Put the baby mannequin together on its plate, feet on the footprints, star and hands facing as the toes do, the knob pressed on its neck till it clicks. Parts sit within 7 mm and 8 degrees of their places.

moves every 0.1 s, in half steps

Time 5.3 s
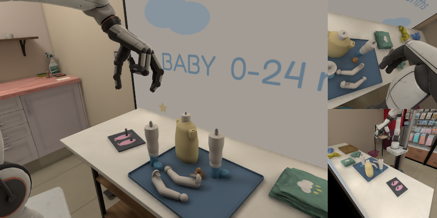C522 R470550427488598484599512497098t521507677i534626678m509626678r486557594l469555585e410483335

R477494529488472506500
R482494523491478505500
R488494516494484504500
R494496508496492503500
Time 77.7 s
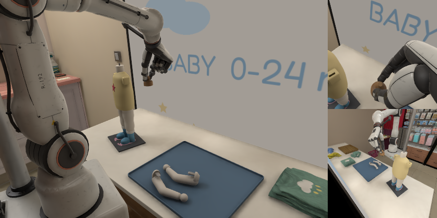C522 R474556491464591520556504583006t521547676i522585678m509564589r486560580l469559572e425483363

R444434542500512500500
R442434543500512500500
R438434546502514501500
R435436547501514503500
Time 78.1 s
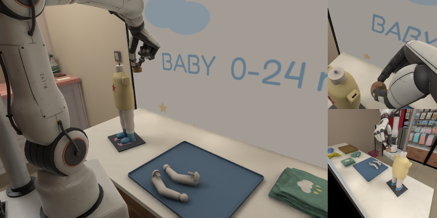C522 R461542501466591523564504577006t521547676i522585678m509564589r486560580l469559572e425483362

R430442548499514502500
R428450552499514502500
R431462551501516503500
R437480547501516503500
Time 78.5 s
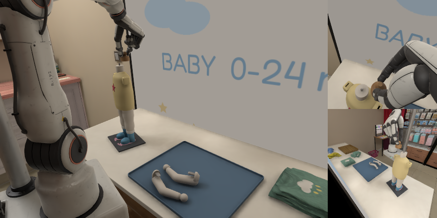C522 R446531513468591526572505569006t521547676i522585678m509564589r486560580l469559572e426483368

R452498535502514501500
R470512521502508501500
R488510507
R498502499
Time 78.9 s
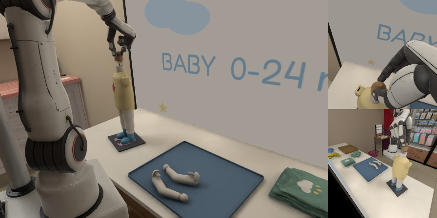C522 R438532519470591528577505564006t521547676i522585678m509564589r486560580l469559572e427483372

hold
hold
R501498498500502500500
hold
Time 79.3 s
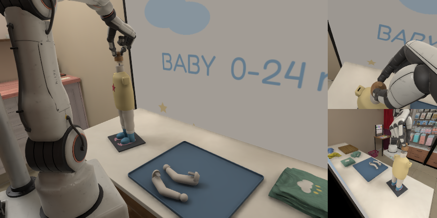C522 R438532519470591529577505563006t521547676i522585678m509564589r486560580l469559572e427483372

R499502497
R500506496499500497500
R498508495
R497508496501500498500
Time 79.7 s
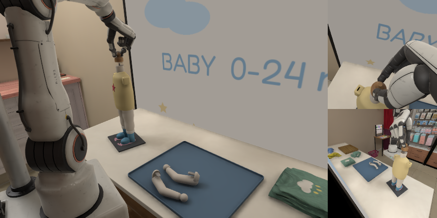C522 R438534518471591528577505563006t521547676i522585678m509564589r486560580l469559572e426483372

R499510497
R501510498
R501510498
R501510498
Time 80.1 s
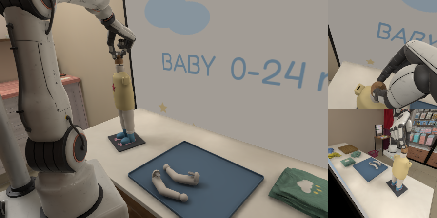C522 R438536519472591529578504563006t521547676i522585678m509564589r486560580l469559572e426483372

R502510496
R502510496
R501508498
R499508497
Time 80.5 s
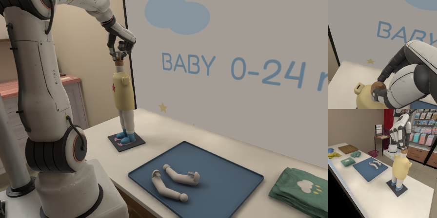C522 R438538519472591529577504563006t521547676i523585678m509564589r486560580l469559572e426483371

R499510497
R501498498
hold
hold
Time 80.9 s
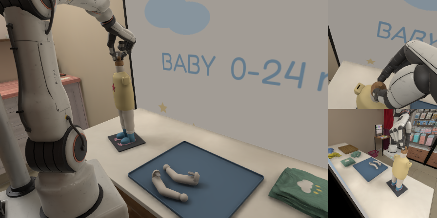C522 R438538519472591529578504563006t521547676i523585678m509564589r486560580l469559572e426483372

hold
hold
hold
R499504497t503515496i502486496r500501499
R499508497t503519494i503482494
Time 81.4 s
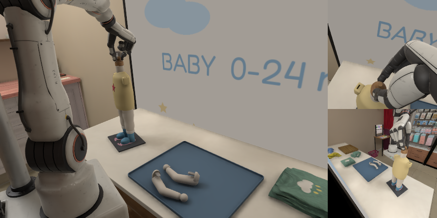C522 R438538519472591529578504563006t522547676i523585678m509564589r486561580l469559572e426483372

R500512496t503520494i503481494
R499518497
R499522497
R499526497
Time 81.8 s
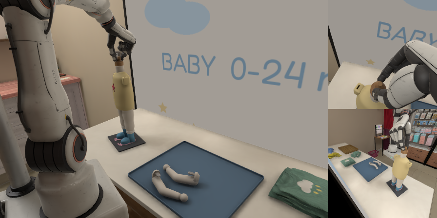C522 R438539518472591530578503563005t523547676i523584678m509564589r486561579l469559572e426483371

R499530497t501519494i503481493
R498534499
R498538499
R498542499
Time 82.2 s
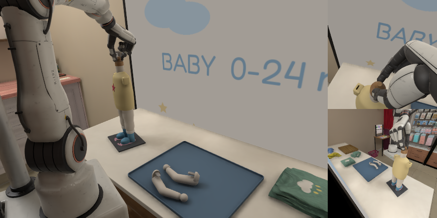C522 R439539518473591532578501563006t523546676i524583678m509564589r486561579l469559572e426483370

hold
R497540501
R497530501
R496518500
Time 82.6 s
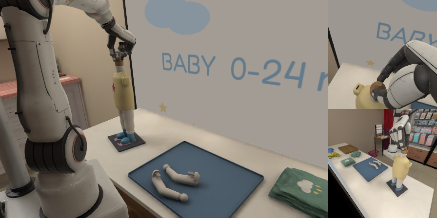C522 R439539518473591531578502563006t523546676i524583678m509564589r486561579l469559572e426483370

R497508501
R498498499
R498494499
R499490497
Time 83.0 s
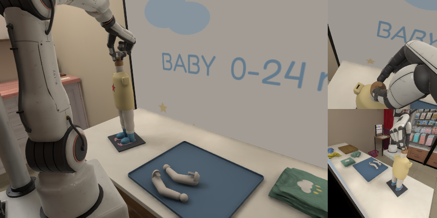C522 R438538519472592529578504563006t522547676i524584678m509564589r486561579l469559572e426484371

hold
R502492496
hold
hold
hold
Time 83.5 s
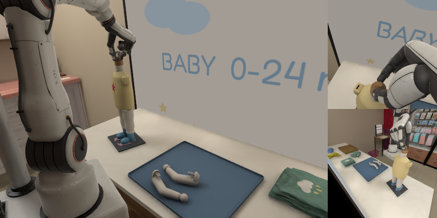C522 R438538519472591529578504563006t522547676i524584678m509564589r486561579l469559572e426483372

R502498496
R502504496
R501508498
R499508497
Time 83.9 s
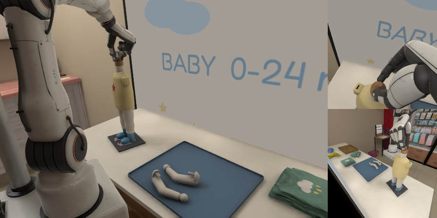C522 R438539519472591529578504563006t522547676i524584678m509564589r486561579l469559572e426483371

R499512497
R501498498
hold
hold
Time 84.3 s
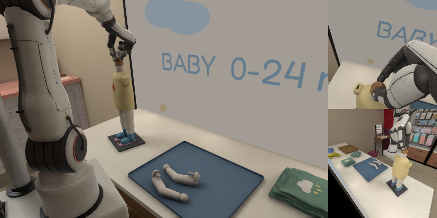C522 R438539519472591529578504563006t522547676i524584678m509564589r486561579l469559572e426483372

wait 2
Rt503520494
Rt502512497i501489497
R500496496t500502500i500498500
Rt500499500i500501500
Rt500499500i500501500
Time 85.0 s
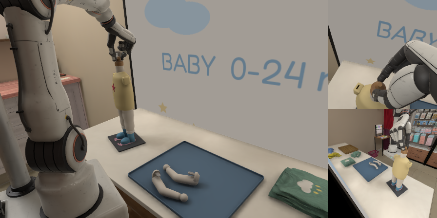C522 R438538518472591529578504563009t522545677i523586678m509564589r486561579l469559572e426483371

Rt500498499i500501499
Rt500498499i500502499
R502492496t500493500i499508500m500498504r500498503l501498503
R506480492t500488500i499514500m500499506r500499505l500498505
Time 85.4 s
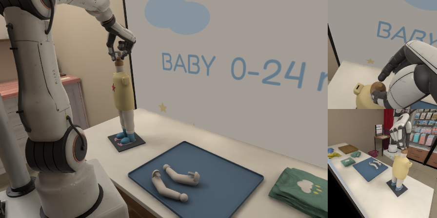C522 R438537518471591529578504563016t521540676i523592678m509562591r486559581l469558574e426483371

R511468487t500484500i499517500m500497507r500496507l501496506
R513460482500496500500t500484500i499517500m500499510r500498508l501498507
R514462480500492500500m500500509r500499506l501500505
R514474480501486503500m500501507r500501505l500501504
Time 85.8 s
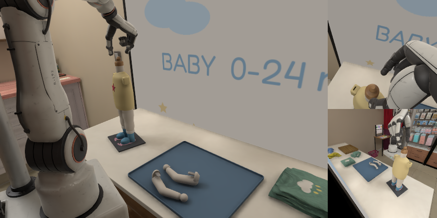C522 R441530515470591528575504566042t521522676i522611678m509561603r486557590l469556582e426483369

R512486479501480503500r500500503l501500503
R512496475500476504500r500500503
R512500475500474504500
R512504475500474504500
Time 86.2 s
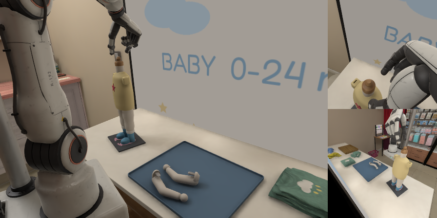C522 R443529510463590522561506579044t521521676i522611678m509561605r486557594l470555584e426483366

R510506474499474506500
R510508474499472506500m500500501
R513510473500472504500
R513512473500472504500
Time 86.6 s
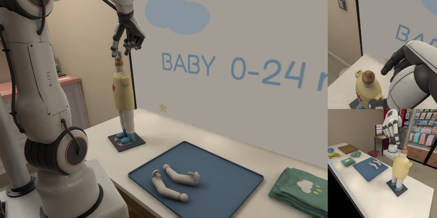C522 R445531504456589513543508590044t521521676i522611678m509561606r486557594l470555584e426483367

R511516472499470506500
R512520470499470506500
R513526469499468506500
R514528467497468507500
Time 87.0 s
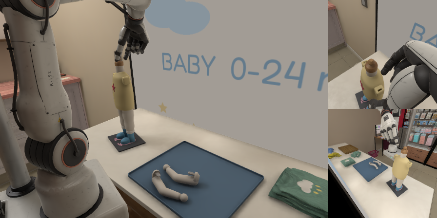C522 R447536498450587502521509597044t521521676i522611678m509561606r486557594l470555584e428483370

R515534465497466507500
R516540463497464507500
R516546459497464507500
R517550459497464507500
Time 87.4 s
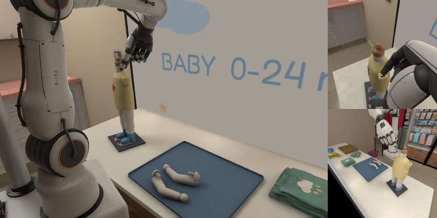C522 R450545489448584488495511599044t521521676i522611678m509561606r486557594l470555584e433484376

R518556458497464507500
R516560459495464506500
R516562459495462506500
R516564459495462506500
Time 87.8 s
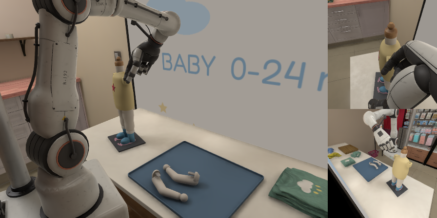C522 R454558480449582472467512594044t521521676i522611678m509561606r486557594l470555584e440486384

R517564459495464506500
R515566460493462505500
R514568462493462505500
R514568462493462505500
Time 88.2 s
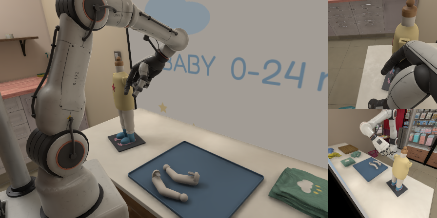C522 R457572471455578457443512581044t521521676i522611678m509561606r486557594l470555584e448491393

R514568462493462505500
R512566466494462504500
R511566468494462504500
R510566469494462504500
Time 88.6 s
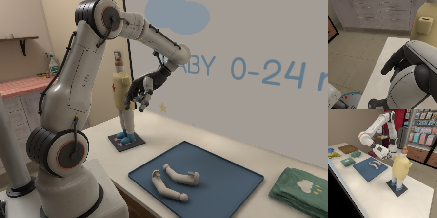C522 R461586464466575443422512562044t521521676i522611678m509561606r486557594l470555584e454497403

R510564469494464504500
R508562469495464502500
R508560470495462502500
R507560472495462502500
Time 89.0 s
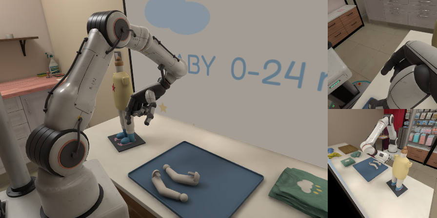C522 R464600457482572433408512538044t521521676i522611678m509561606r486557594l470555584e458504413

R509560473495464502500
R507560472495464502500
R507558472495464502500
R507558472495464502500
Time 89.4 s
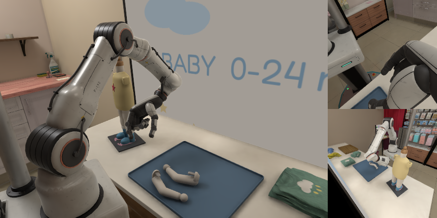C522 R466612452497569428402511514044t521521676i522611678m509561606r486557594l470555584e459511421

R507558472497464501500
R507560472497464501500
R508560470496464500500
R508560470496464500500
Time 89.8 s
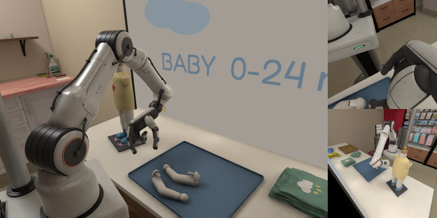C522 R469627445519567428402510483044t521521676i522611678m509561606r486557594l470555584e457517428

R506558470496464500500
R508556470496468500500
R509548473497474501500
R509536476500482500500
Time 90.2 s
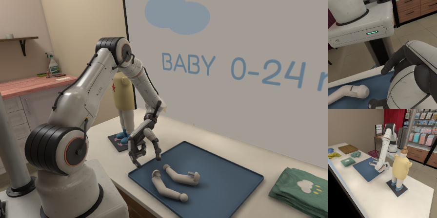C522 R472639440534564431408508462044t521521676i522611678m509561606r486557594l470555584e454523433

R505522480500488500500
R501510489
hold
hold
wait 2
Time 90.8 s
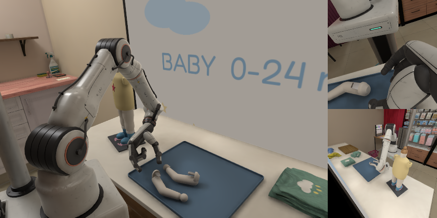C522 R473641438537564433409508458044t521521676i522611678m509561606r486557594l470555584e454523434

hold
R502498496
hold
hold
hold
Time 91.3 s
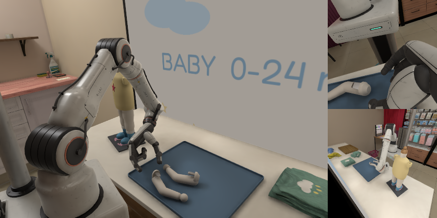C522 R473641438537564433409508459044t521521676i522611678m509561606r486557594l470555584e454523434

R503492484t500505500i500496500
R509490471501502498500i500495500
R513498464t500505500
R515512460t500504500i500496500
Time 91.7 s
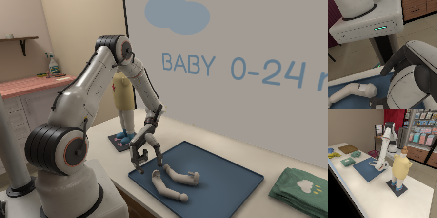C522 R475641432537564433409509459036t521527676i522607678m509561606r486557594l470555584e455521432

R518526458t500504500i500496500
R521534457t500499500i499500500
R518532462t500507499i500493499m500500498r500500499l500500499
R514522471t500501500i500498500m500501500r499500500l500500501
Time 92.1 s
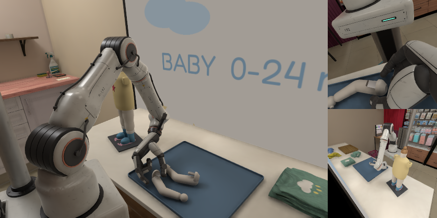C522 R480648424536564432409509460029t521531676i522602678m509561605r486557593l470555584e459522431

R507510486t500505500i500495500m500500499r500500499l500501500
R501502494t501512498i501488498m500500496r500500496l500501497
Rt500502500i500498500m499500500r500499500l501500500
Rt499495501i499505501m500500502r500500502
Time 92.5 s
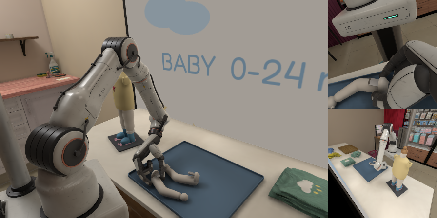C522 R480649423537564432409509459021t522537675i522596677m509561603r486557592l470556583e460523431

Rl500499502
Rt500500501i500498500l500500501
Rt500506500i500494500
hold
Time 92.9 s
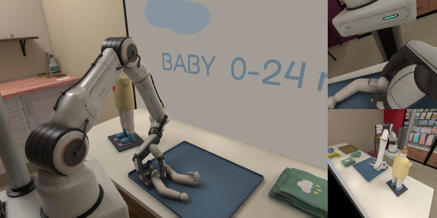C522 R480649423537564432409509459022t521536677i522597678m509562605r486557594l470556585e460523431

Rt500505500i500495500
Rt500504500i500494500
Rt500504500i500494500
Rt500504500i500494500
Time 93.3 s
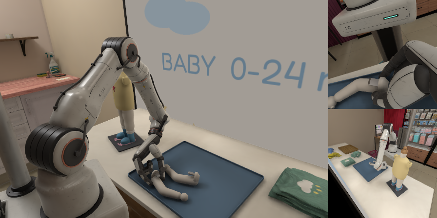C522 R480648423537564432409509459015t521540677i522591679m509562605r486557594l470556585e460523431

Rt500501500i500498500
Ri500497499m500500498r500500498l500500498
Rt500501499m500500497r500500497
Rt500502499l500500497
Rm500500498r500500498
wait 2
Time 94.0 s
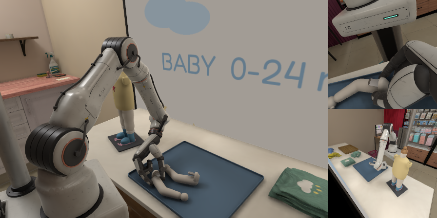C522 R480649423537564432409509459015t521539676i522590678m509562602r486557590l469556582e460523431

R499488497
R502474496499502502500
R502456496499504502500
R503444495499508502500
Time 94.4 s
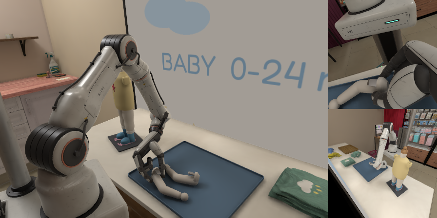C522 R480643423535564432408508461015t521539676i522590678m509562602r486557590l469556582e460519428

R504432491499514502500
R508424488498522504500
R512426484498528504500
R514434480498532504500
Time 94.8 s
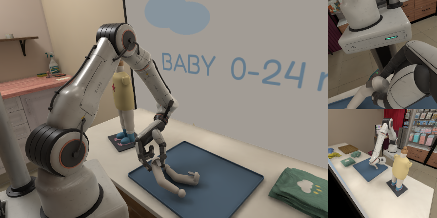C522 R481628421523566428403506474015t521539676i522590678m509562602r486557590l469556581e461511420

R515442478498534504500
R515450478496536503500
R515458478496536503500
R515462478498536504500
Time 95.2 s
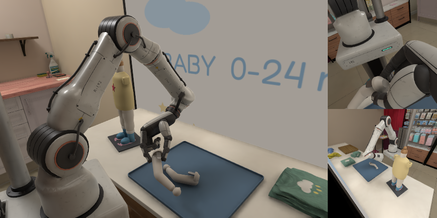C522 R483617417502566425400503500015t521539676i522590678m509562602r486557590l469556581e466507411

R513466477499536502500
R514470476499534502500
R511476477499532502500
R510478478499530502500
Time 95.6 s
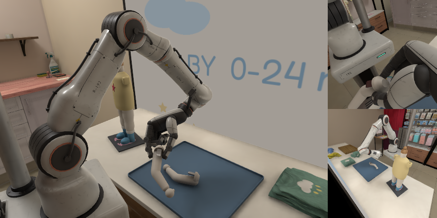C522 R485611413481566427404501526015t521539676i522590678m509562602r486557590l469556581e471505402

R510482480499524502500
R507486486499520502500
R503490488500516500500
R503492490500510500500
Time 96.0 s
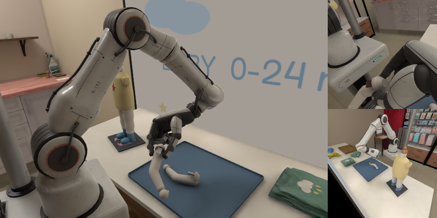C522 R487608410469566431409500541015t521539676i522590678m509562602r486557590l469556581e473504397

hold
hold
R498500499498500499500
hold
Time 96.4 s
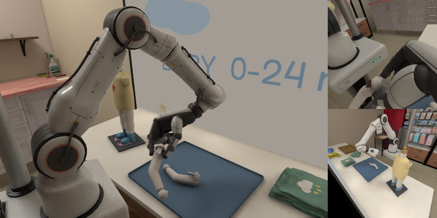C522 R487607409467566432410500544015t521539676i522590678m509562602r486557590l469556581e473503396

hold
R497490507503504499500t502504499i500497499
R492478516504510497500t502508498i501493498m500500498r500501498l501501498
R488466530505518494500t502512497i501489497m500500495r500500496l501501496
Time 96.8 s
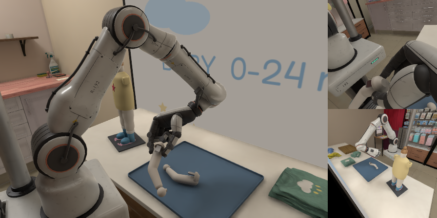C522 R486605411465566434412501547015t521540676i522590678m509562601r486557590l470556581e472502396

R483456541508524493500t502513497i502489497r500500496
R478448550511530490500i502489497m500500496r499501496l501501497
R478444556511534487500m500500496r499501496l500501497
R475442557511534487500i501488497m500500496r500501496l500501497
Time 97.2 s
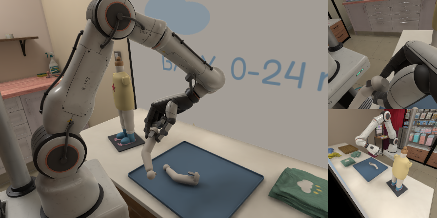C522 R482595423458573446424503564013t522541676i522590678m510562595r486558584l470558576e464495390

R475442557511534487500m500500496r500501496l500501497
R475442557509534486500m500501496l500501497
R475442557509534486500r499502498l500501498
R475442557510534485500m499501498
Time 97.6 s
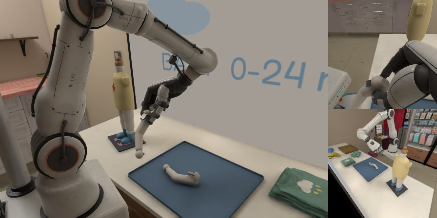C522 R476583437454580462442506581014t522541676i522590678m510563590r486559580l469559573e452489383

R474442554508534484500
R475444552506534483500
R477444553506534483500
R477446553507534481500
